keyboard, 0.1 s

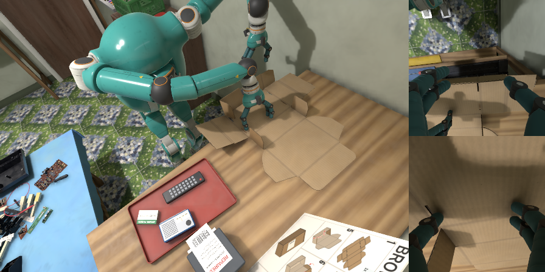R 120 682 534, 18 95 -26, 88 -4 47, 99, tips 0 -59 145, 12 57 147, -12 57 146. L 148 585 785, 3 100 -5, 88 -1 47, 80, tips 0 49 146, 12 -48 147, -12 -48 147. Base. Camera 1523, -13 81 57, 99 16 0

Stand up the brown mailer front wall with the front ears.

R> f1
